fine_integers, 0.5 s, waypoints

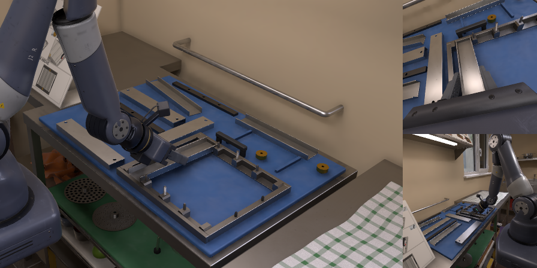R 450 -99 44, 77 -1 -63, 0 -100 0, 43. Base. Camera -200 -845 694, 60 61 -51, 73 -68 5
44963,-9871,4377,28336,-38,13445,4313,0,0,0

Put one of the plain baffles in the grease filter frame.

44851,-9902,3608,28119,2,13810,5816,-2,1,5
